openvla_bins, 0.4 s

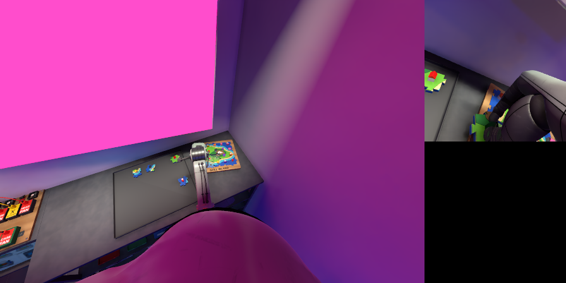R -94 104 927, -2 61 79, -6 -79 61, 2, tips 20 41 148, 22 69 150, 8 54 76, -14 52 67. Base. Head 9 50. Camera 868, 0 -65 -76

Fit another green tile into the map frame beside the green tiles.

207 102 151 128 173 181 0 128 128 128 128 128 128 128 128 128 128 128 128 128 128 128 128 128
